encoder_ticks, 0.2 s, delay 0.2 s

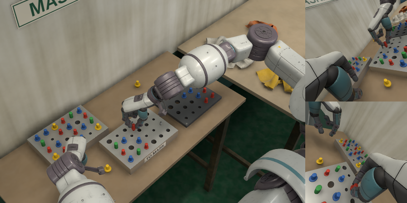R joints 133 6 -92 97 64 -64 58, 687 313 924, 4 3 -100, 75 66 5, 0, tips 21 43 153, 24 72 155, 9 54 84. L joints 77 101 -43 105 124 -41 -36, 649 567 944, 20 -12 -97, -84 49 -23, 11, tips 21 -36 153, 23 -80 155, 9 -54 93. Torso joints 285. Base. Camera -91 840 2031, 54 -43 -72, -61 -79 1
3563,2121,1003,3153,2777,1324,2703,0,21,43,153,24,72,155,9,54,84,2920,3194,1559,3237,3464,1577,1636,11,21,-36,153,23,-80,155,9,-54,93,285,0,0,2048

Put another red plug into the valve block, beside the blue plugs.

3553,2108,990,3145,2755,1337,2717,0,22,50,151,25,65,153,9,54,84,2922,3195,1560,3237,3467,1575,1634,11,21,-36,153,23,-80,154,8,-54,93,282,0,0,2048
